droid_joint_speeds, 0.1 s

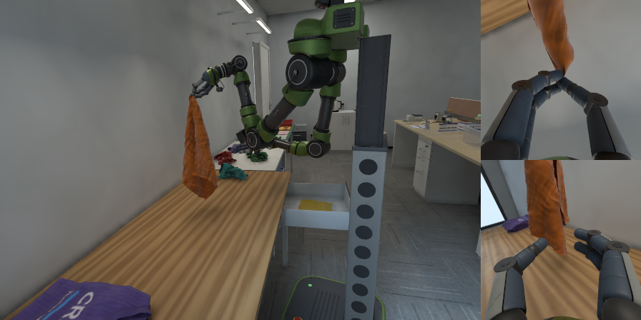R joints 11 2 97 89 -109 11, 531 -69 1066, 53 84 -8, 85 -53 0, 41, tips 0 -30 146, 12 28 147, -12 28 147. L joints -26 40 124 -71 -100 -115, 625 148 1388, 79 15 -59, 6 95 32, 0, tips 0 3 145, 12 -6 146, -12 -5 146. Torso joints 699. Base. Camera -142 1185 1411, 45 -85 -27, -89 -45 -6

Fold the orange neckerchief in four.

[0.00, 0.00, 0.00, 0.00, 0.00, 0.00, 0.68, 0.000, 0.000, 0.000, 0.000, 0.000, 0.000, 0.000, 0.000, 0.000, 0.00, 0.00, 0.00, 0.00, 0.00, 0.00, 1.00, 0.000, 0.000, 0.000, 0.000, 0.000, 0.000, 0.000, 0.000, 0.000, 0.000, 0.000, 0.000, 0.00]
